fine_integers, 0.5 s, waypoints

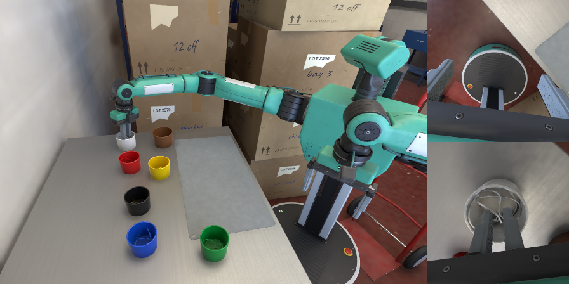R 590 -749 63, 8 -7 -99, -99 -15 -7, 14. L 530 66 222, 0 0 -100, 0 -100 0, 110. Camera 1026 105 641, -64 -53 -56, -66 75 4
58983,-74949,6315,-23681,20511,-1663,1400,53031,6638,22238,-31393,-13,43,11000

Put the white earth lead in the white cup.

58472,-74559,12231,-23724,20527,-1576,6974,53013,6653,22250,-31407,-13,24,11000
